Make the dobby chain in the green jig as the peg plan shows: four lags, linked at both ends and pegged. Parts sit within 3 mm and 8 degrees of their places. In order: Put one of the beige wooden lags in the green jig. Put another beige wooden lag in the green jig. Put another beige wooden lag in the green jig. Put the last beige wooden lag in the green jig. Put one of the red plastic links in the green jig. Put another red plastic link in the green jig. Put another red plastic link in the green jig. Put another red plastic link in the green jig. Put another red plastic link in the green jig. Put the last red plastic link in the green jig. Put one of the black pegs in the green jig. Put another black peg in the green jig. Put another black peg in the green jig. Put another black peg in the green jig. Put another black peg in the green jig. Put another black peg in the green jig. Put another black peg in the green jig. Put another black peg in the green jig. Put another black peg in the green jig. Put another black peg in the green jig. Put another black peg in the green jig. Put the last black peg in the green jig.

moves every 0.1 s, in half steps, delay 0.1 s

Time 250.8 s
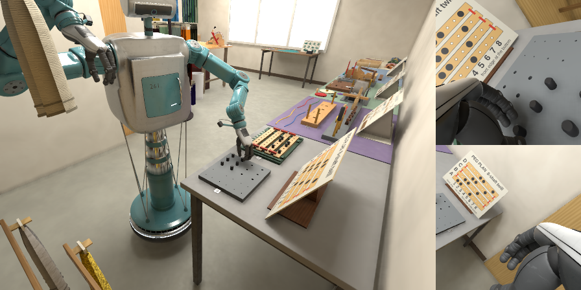C530 R420540408500600500588500452033t515523624i524571625m506570625e347541411 L538642467500600501444499583025t515473624i524433625m506434625e536574557

hold
hold
Lt500497500i500501500m500502500
Lt500495500i500504500m500504500
Lt500495500m500504500
Lt500496500i500504500m500505500
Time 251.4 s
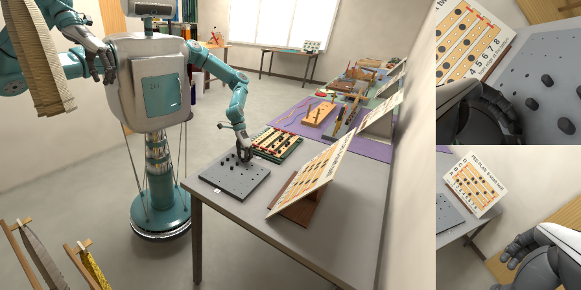C530 R420540408500600500588500452033t515523624i524571625m506570625e347541411 L538644467500600500444500583018t515469624i524436625m506437625e535575557

Lt500496500i500504500m500505500
Lt500496500i500504500m500505500
Lt500496500i500504500m500505500
Lt500501500i500504500m501500500
Li500504501m500499500
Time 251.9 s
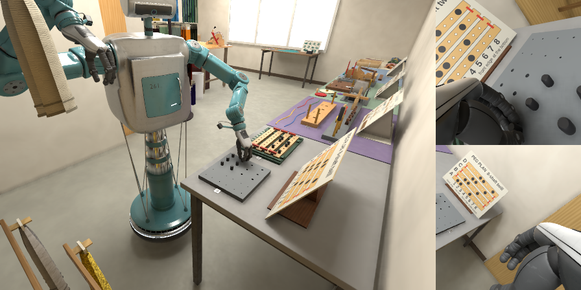C530 R420540408500600500588500452033t515523624i524571625m506570625e347541411 L538643467500600500444500583009t516466625i524441625m506442626e535575557

Li500505500
Lt500495499i499500499m500503499
Lt500490497i499501498m500505498
L500496500t501492498i499500499m500504499
L500478500t501493498i500502499e510484502
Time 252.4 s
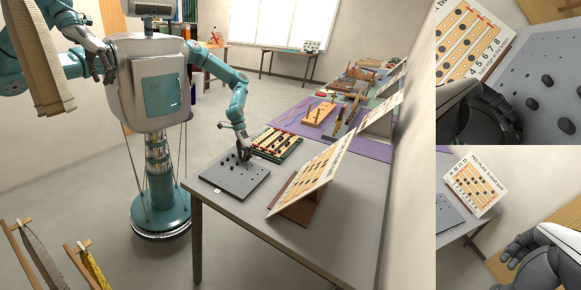C530 R420540408500600500588500452033t515523624i524571625m506570625e347541411 L538643467500600500444500583008t515465624i524442625m507442625e535575557

L502456500t501493498i499503499m499504498
L504442503t500492498i499504499m499505498
L508442510
L525462529
L542488550
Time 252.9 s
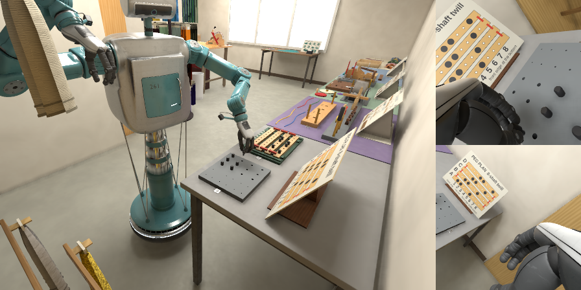C530 R420540408500600500588500452033t515523624i524571625m506570625e347541411 L541631470500600500444500583007t515465624i523442625m506442625e539569561

L557498567
L567500581
L572500588e501462575
L574500588e498460571
L576500587e495462562
